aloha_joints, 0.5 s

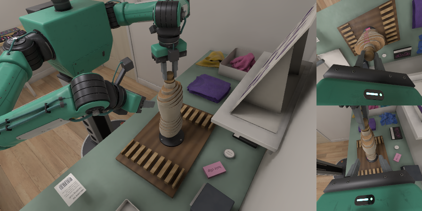R joints 78 49 -62 95 118 -75 -46, 620 -170 393, 1 74 -67, 100 0 0, 59. L joints 98 13 -80 80 96 -101 -145, 620 -10 395, 0 -2 -100, 54 84 -1, 28. Torso joints 703. Base. Camera 931 -480 776, -46 57 -69, 82 57 -7
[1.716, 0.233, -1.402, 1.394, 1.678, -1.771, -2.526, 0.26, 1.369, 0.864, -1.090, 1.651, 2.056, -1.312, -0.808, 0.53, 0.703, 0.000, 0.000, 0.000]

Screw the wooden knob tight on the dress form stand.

[1.716, 0.228, -1.403, 1.388, 1.678, -1.774, -2.528, 0.39, 1.368, 0.864, -1.090, 1.650, 2.057, -1.312, -0.810, 0.53, 0.703, 0.000, 0.000, 0.000]
